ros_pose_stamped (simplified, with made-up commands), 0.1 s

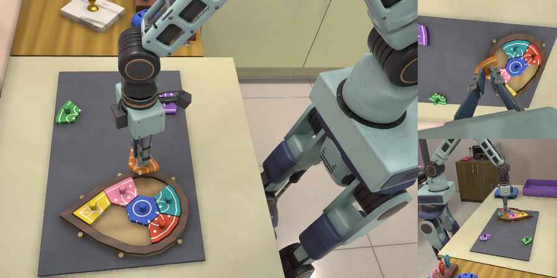R 504 -88 102, 0 0 -100, -12 99 0, 14. Base. Camera 622 389 827, -30 -52 -80, -93 35 12
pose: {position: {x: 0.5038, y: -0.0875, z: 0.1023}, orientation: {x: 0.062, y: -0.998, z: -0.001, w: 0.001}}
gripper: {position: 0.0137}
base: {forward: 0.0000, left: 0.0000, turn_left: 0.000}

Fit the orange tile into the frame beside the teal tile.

pose: {position: {x: 0.5005, y: -0.0611, z: 0.0953}, orientation: {x: 0.223, y: -0.975, z: -0.001, w: 0.000}}
gripper: {position: 0.0000}
base: {forward: -0.0001, left: 0.0000, turn_left: 0.000}
